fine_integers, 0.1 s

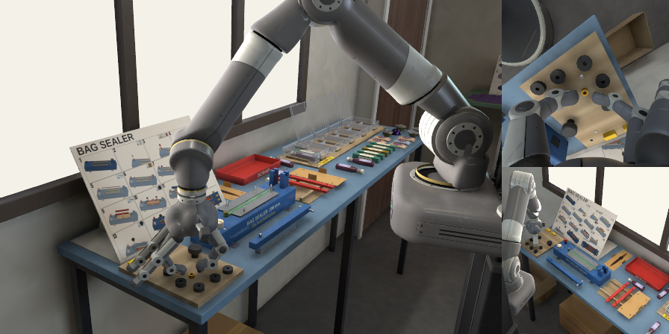R 573 197 18, 2 2 -100, 80 60 2, 21, tips 0 -23 158, 30 124 157, 0 21 160, -30 125 157. Base. Camera 196 1032 595, 27 -90 -34, -96 -29 3
57348,19665,1754,13972,28053,377,2067,0,-2299,15811,3034,12431,15734,0,2099,16014,-3034,12451,15722,0,0,0

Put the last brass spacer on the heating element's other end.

57363,19651,944,13932,28052,390,2073,0,-2286,15815,3034,12361,15754,0,2110,16006,-3034,12446,15733,7,-1,-1
